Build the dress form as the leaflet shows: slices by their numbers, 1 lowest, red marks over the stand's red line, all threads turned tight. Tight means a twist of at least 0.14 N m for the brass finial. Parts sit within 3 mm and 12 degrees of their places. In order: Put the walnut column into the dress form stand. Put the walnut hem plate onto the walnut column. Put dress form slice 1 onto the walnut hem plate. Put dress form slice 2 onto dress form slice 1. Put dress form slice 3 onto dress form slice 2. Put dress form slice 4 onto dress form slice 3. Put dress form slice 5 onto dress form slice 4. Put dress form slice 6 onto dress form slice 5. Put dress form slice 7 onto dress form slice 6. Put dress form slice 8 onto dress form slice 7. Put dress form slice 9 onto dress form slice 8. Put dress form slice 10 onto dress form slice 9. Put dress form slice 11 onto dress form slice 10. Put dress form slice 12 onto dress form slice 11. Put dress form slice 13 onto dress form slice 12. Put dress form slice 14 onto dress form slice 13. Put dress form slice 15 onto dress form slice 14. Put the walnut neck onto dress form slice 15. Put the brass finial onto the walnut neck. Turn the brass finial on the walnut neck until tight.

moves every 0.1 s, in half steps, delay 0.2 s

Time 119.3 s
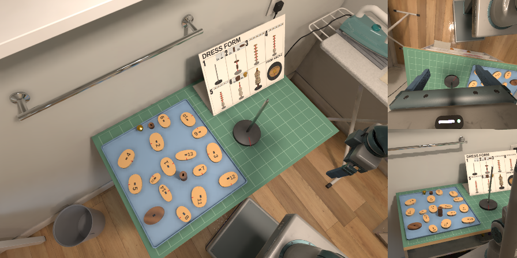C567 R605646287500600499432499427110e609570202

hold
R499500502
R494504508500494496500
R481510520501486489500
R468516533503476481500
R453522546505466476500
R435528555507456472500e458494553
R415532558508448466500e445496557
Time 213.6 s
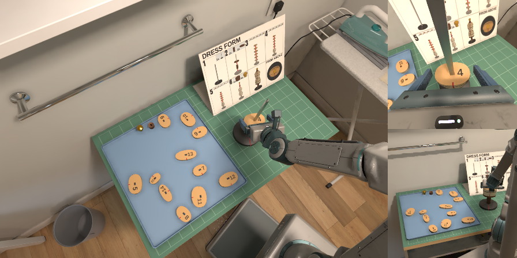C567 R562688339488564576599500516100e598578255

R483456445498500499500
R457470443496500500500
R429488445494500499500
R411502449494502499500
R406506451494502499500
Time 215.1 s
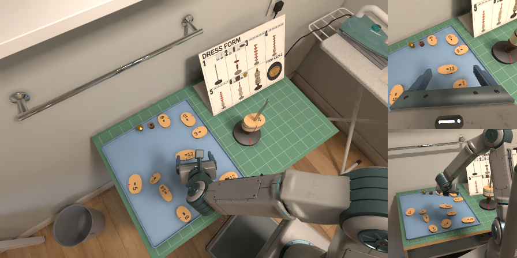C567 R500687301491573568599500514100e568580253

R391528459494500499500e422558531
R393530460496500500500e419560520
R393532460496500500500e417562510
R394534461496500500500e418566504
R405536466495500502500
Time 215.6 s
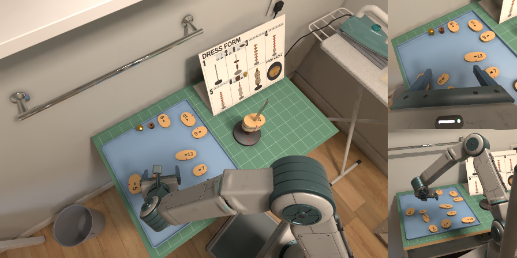C567 R470695290492576564599499513100e546595261

R417536470495500502500
R432534475496500500500
R445532479
R466528488497500501500
R483522494
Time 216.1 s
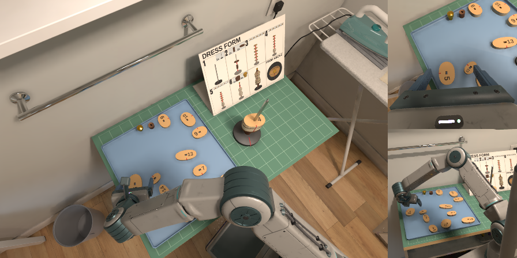C567 R447704282493579561599499513100e527612260

R494512499
hold
hold
hold
R500502504500500500467
R498506508
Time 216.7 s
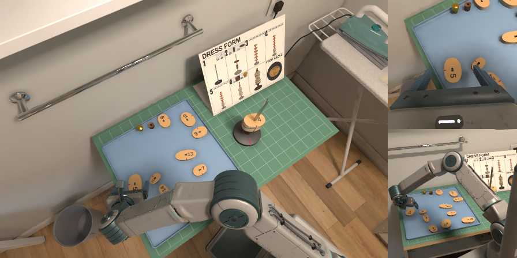C567 R444708280492580560599500512100e522617259

R499514511
R498520513
R498526513
R497530510
R499530506
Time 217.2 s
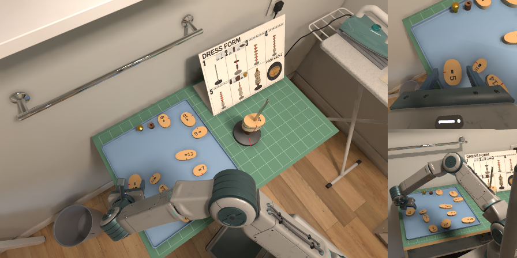C567 R443711282493580560599500512067e522619260

R500526504500498500500
R501520503
R500514500
hold
hold
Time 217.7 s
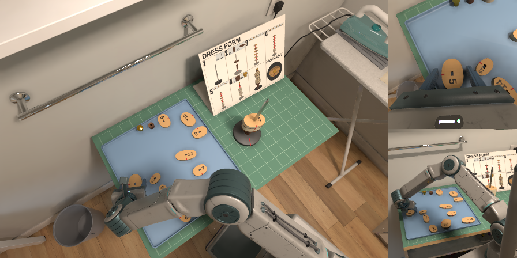C567 R443718284492580560599500513067e520623261

hold
R500500500500500500460
R500500500500500500460
R502500501500500500460
R502500501500500500490
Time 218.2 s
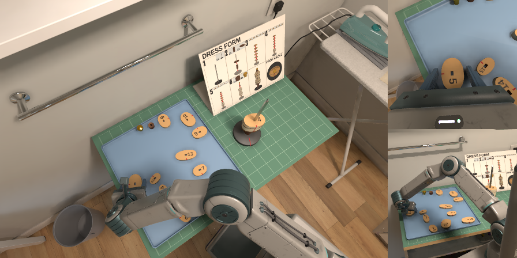C567 R443719284492580560599500513054e520624261

R500500500500500500490
R500500500500500500490
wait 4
R500478500
R503456499500498500500
R518438504500488500500e539452511
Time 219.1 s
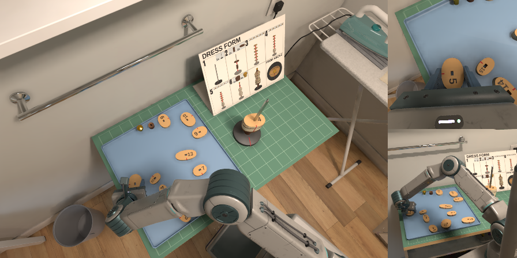C567 R443719284492580560599500513053e520624261

R535434511502476501500e564434520
R555432519504470504500
R572432520508468506500
R585436522512466508500
R590438525514468507500
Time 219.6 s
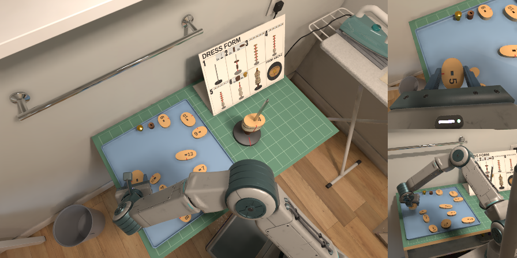C567 R450704286482578559596501528053e532609264

R593438529514470507500
R595438529515470505500
R596442528514472503500
R592446526513474502500
R586450525511476501500e589452442
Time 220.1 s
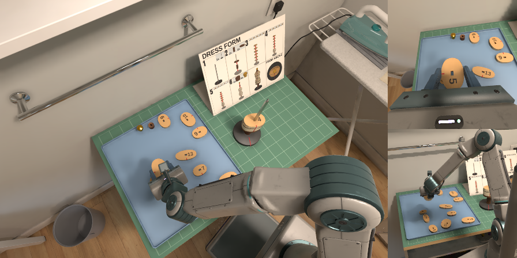C567 R474687293459569560583501555053e561585258

R581456522509478500500
R569464519507482499500
R555470514505484498500
R545476513504488497500
R538480512501490498500
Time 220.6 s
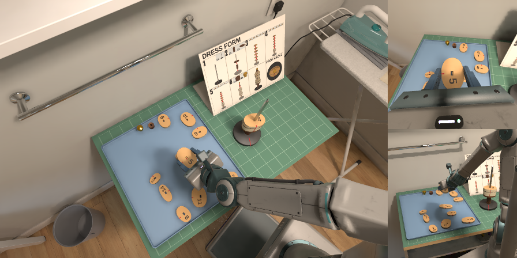C567 R497674299446563556570496572053e583573242

R532482512501492498500
R533482510503492499500
R531482509503492499500
R531482509501492498500
R532484512501492498500
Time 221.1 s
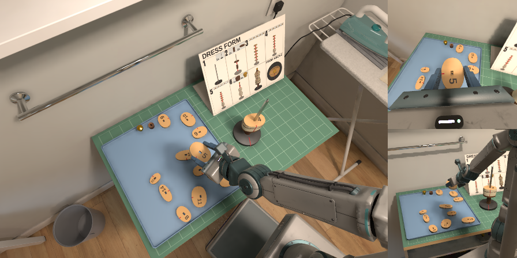C567 R507669301443564552562493578053e593570235

R537482512501490498500
R543478512502488496500
R551474514503486495500
R565468517499482493500
R582462523497478492500
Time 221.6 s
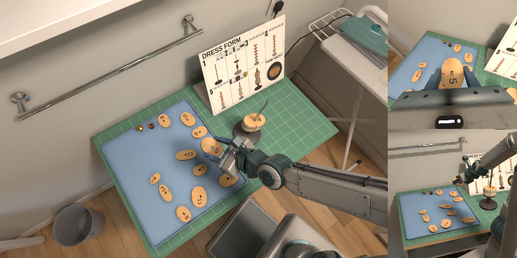C567 R517664304440565547555491583053e607572234

R592458526496474489500
R596458528495472488500
R594460527493470487500e586546507
R594462527493470487500e572546516
R589462527491468487500e556542526
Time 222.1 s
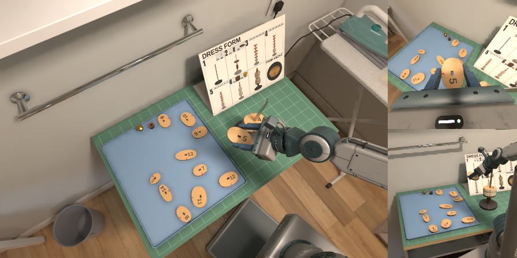C567 R538654310437571532535489593053e632579232

R584464529488468487500
R575468529487468489500
R564472528488468492500
R547476526491472496500
R534482526493474496500
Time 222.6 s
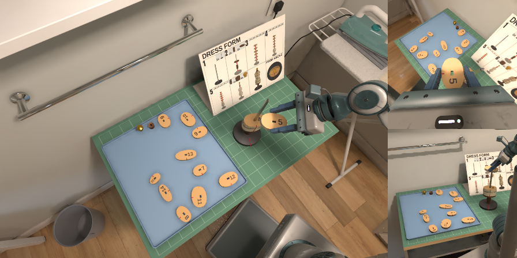C567 R562644317439579508506495600053e647590239

R517490520496480498500e502526546
R504496515499488502500
R498498508499494502500
R499500502500498500500
hold
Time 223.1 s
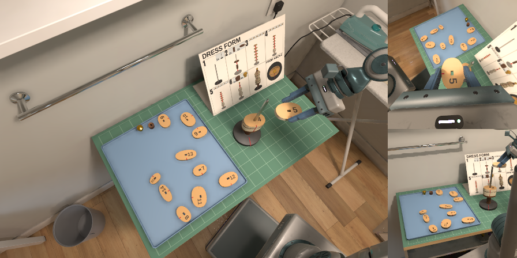C567 R570640322441580491486500599053e648597251

hold
hold
hold
R498498499
hold
R498500499
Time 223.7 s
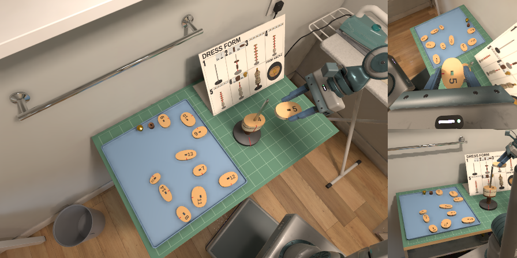C567 R570640323441580491485500599053e648598252

R498500499
hold
hold
R493500510
R486500520
R477504533
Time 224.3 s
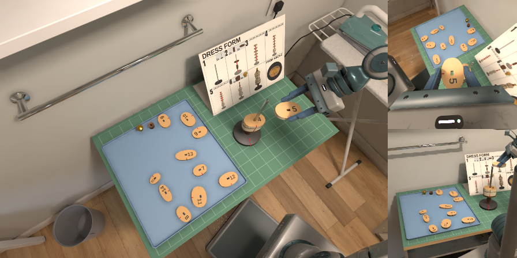C567 R570640323441580491485500599053e648597251

R472504542
R468506547
R469508545500500500500e475518550
R476512535
R485516526
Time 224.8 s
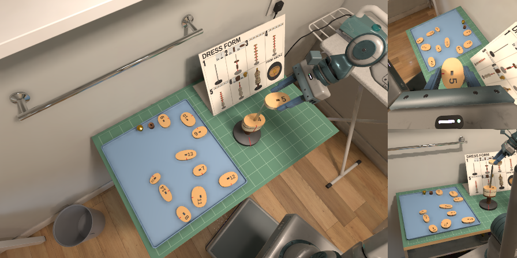C567 R563641333441580491484500599053e642599261

R492516512
R496518503
R500520500
R500518500
R500510500
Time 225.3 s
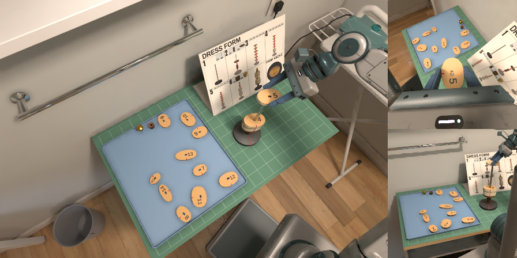C567 R560645337441580491484500599053e639602267

hold
hold
hold
R500508500
R500516500
R500526500
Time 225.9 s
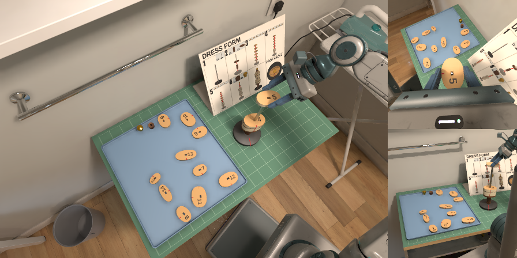C567 R560647337441580491484500599053e640603267

R500536500e513516506
R499554502
R500566500
R500584500
R500596500e517538520
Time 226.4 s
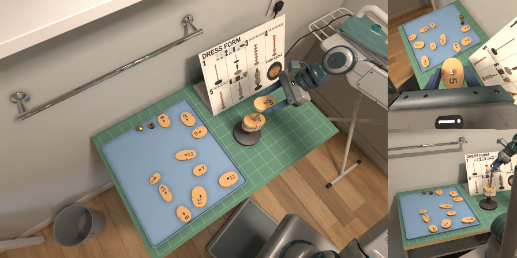C567 R560657337441580490484500599053e642606269

R500594500e516542521
R500584500e513536520
R500564500
R500542500
R500526500
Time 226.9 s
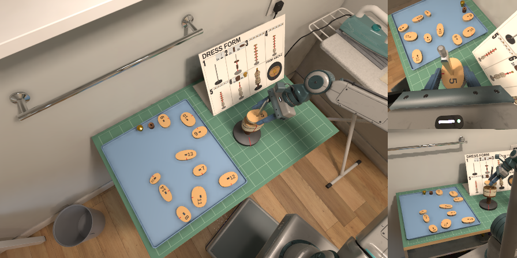C567 R560680337440580490484500599053e646615273

R500516500
hold
R500502500
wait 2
R500502500500500500517
hold
